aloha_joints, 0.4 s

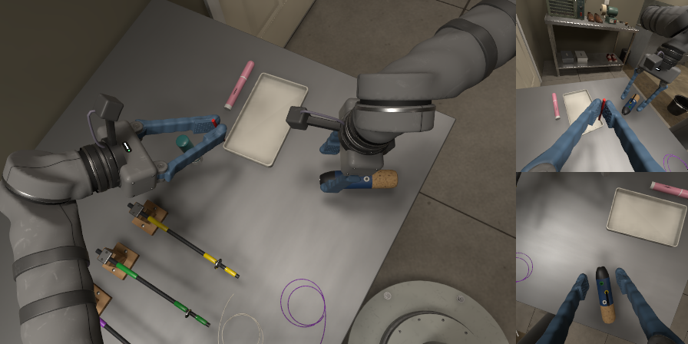R joints 80 31 -84 112 -140 101 6, 502 -43 936, 22 14 -97, 69 -72 5, 52. L joints 81 28 -79 54 -67 94 -110, 648 63 1047, -17 -87 -47, -98 18 2, 3. Camera 352 144 1579, 34 -14 -93, -69 -71 -15
[1.409, 0.497, -1.377, 0.938, -1.175, 1.633, -1.920, 0.03, 1.393, 0.534, -1.474, 1.963, -2.451, 1.760, 0.104, 0.42]

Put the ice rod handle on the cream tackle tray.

[1.411, 0.499, -1.378, 0.941, -1.177, 1.631, -1.911, 0.00, 1.364, 0.533, -1.487, 1.954, -2.470, 1.734, 0.111, 0.42]
